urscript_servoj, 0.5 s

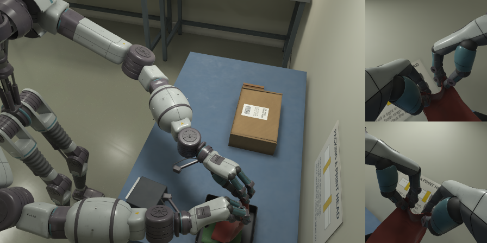R joints 61 37 -45 65 -65 10 119, 987 -275 1040, 69 30 -66, 60 27 75, 0, tips 23 57 150, 30 75 156, 5 70 156. L joints 76 6 -75 57 -27 -26 92, 985 -201 1040, 69 -30 -66, -61 26 -75, 0, tips 23 -55 150, 30 -74 156, 6 -70 155. Torso joints 545. Base. Camera 950 -732 1939, -20 65 -74, 96 29 0
servoj([1.0689, 0.6483, -0.7897, 1.1415, -1.1384, 0.1709, 2.0750]) # right
rq_move(255) # right
set_thumb([0.023, 0.057, 0.150]) # right
set_index([0.030, 0.075, 0.156]) # right
set_middle([0.005, 0.070, 0.156]) # right
servoj([1.3298, 0.0977, -1.3143, 0.9892, -0.4753, -0.4488, 1.6000]) # left
rq_move(255) # left
set_thumb([0.023, -0.055, 0.150]) # left
set_index([0.030, -0.074, 0.156]) # left
set_middle([0.006, -0.070, 0.155]) # left
set_torso([0.545])
set_base([0.000, 0.000, 0.0000])

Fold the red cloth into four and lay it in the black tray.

servoj([1.0754, 0.6209, -0.7205, 1.1307, -1.1199, 0.1939, 2.0176]) # right
set_thumb([0.025, 0.066, 0.146]) # right
set_index([0.030, 0.068, 0.155]) # right
set_middle([0.006, 0.069, 0.155]) # right
servoj([1.3482, 0.0923, -1.2867, 0.9799, -0.5462, -0.4359, 1.6495]) # left
set_thumb([0.025, -0.066, 0.146]) # left
set_index([0.029, -0.068, 0.155]) # left
set_middle([0.006, -0.069, 0.155]) # left
set_base([0.000, 0.000, 0.0001])
